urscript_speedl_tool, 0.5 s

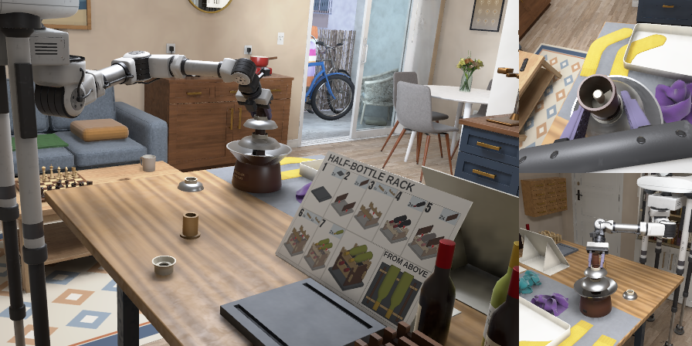R 29 339 1796, 29 71 64, 91 0 -41, 49. Base. Camera 598, 2 29 96, 100 -7 0

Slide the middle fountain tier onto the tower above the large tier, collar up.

speedl(in_tool([-0.016, 0.001, 0.015, 0.00, 0.00, 0.00]), a=5)
rq_move(169)
set_base([0.000, 0.000, 0.000])
